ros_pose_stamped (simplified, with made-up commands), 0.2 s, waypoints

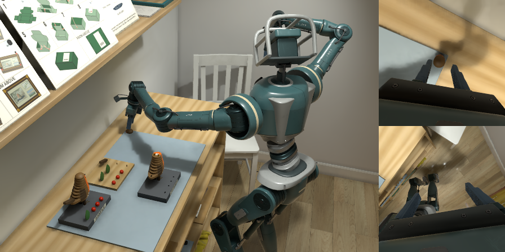R 287 -302 1187, 0 0 -100, 0 -100 0, 110. L 637 335 903, 16 14 -98, 65 -76 0, 47. Base. Camera -827 1312 1979, 62 -58 -53, -68 -74 2
right_pose: {position: {x: 0.2871, y: -0.3017, z: 1.1872}, orientation: {x: -1.000, y: 0.000, z: 0.000, w: 0.000}}
right_gripper: {position: 0.1100}
left_pose: {position: {x: 0.6375, y: 0.3351, z: 0.9035}, orientation: {x: -0.933, y: -0.344, z: -0.099, w: 0.038}}
left_gripper: {position: 0.0475}
base: {forward: 0.0000, left: 0.0000, turn_left: 0.000}

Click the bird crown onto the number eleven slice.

right_pose: {position: {x: 0.2871, y: -0.3018, z: 1.1872}, orientation: {x: -1.000, y: 0.000, z: 0.000, w: 0.000}}
left_pose: {position: {x: 0.6366, y: 0.3424, z: 0.8845}, orientation: {x: -0.932, y: -0.348, z: -0.097, w: 0.035}}
base: {forward: 0.0001, left: 0.0000, turn_left: 0.000}
